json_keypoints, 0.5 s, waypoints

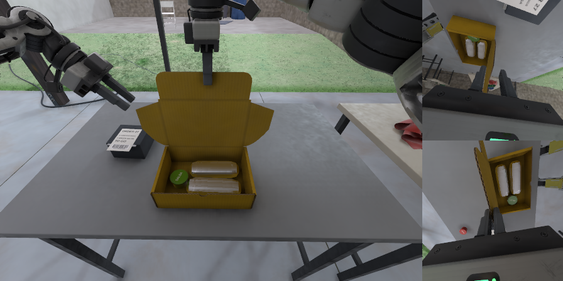R 524 8 305, 1 0 -100, -100 1 -1, 7. L 523 224 245, 2 -64 -76, 100 -1 4, 30. Base. Head 0 42. Camera 124 0 464, 74 0 -67, 0 -100 0
{"right": {"points": [522.7, 7.5, 425.4, 537.7, 7.5, 305.6, 511.0, 7.7, 305.3]}, "left": {"points": [520.9, 301.3, 336.3, 548.4, 223.7, 245.4, 498.3, 224.3, 243.6]}, "base": [0.0, 0.0, 0.000], "head": [-0.001, 0.734]}

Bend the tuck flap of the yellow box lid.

{"right": {"points": [446.8, 8.0, 391.6, 509.4, 7.6, 288.5, 487.2, 7.9, 277.9]}, "left": {"points": [520.8, 301.2, 336.1, 548.3, 223.7, 245.2, 498.2, 224.2, 243.5]}, "base": [0.2, -0.1, 0.000]}
